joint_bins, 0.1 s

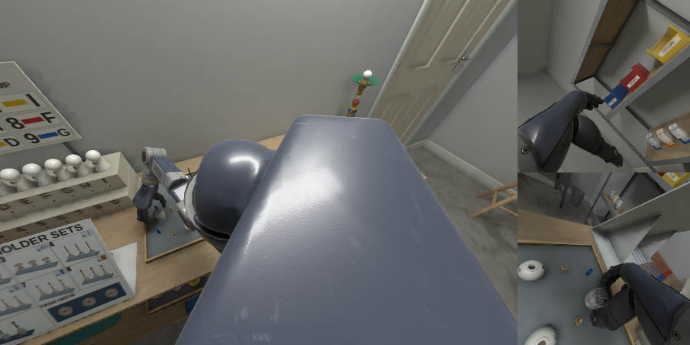R joints 36 47 6 41 30 -101 -110, 499 -408 57, 0 0 -100, 30 95 0, 58, tips 15 10 124, 24 82 125, 7 83 125, -10 41 66, -21 39 60. L joints 82 28 -73 134 -39 -82 34, 398 457 392, 34 71 -62, -45 -46 -77, 96, tips 15 12 123, 21 -106 124, 4 -106 125, -13 -107 122, -28 -104 102. Torso joints 609. Base. Head -83 48. Camera 43 -79 719, 8 -67 -74, -99 -12 0

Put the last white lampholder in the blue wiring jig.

128 128 128 128 128 129 128 153 128 128 128 128 128 128 128 128 128 128 128 128 128 128 128 128 128 128 128 128 128 128 255 128 128 128 128 128 128 128 128 128 128 128 128 128 128 128 128 128 128 128 128 128
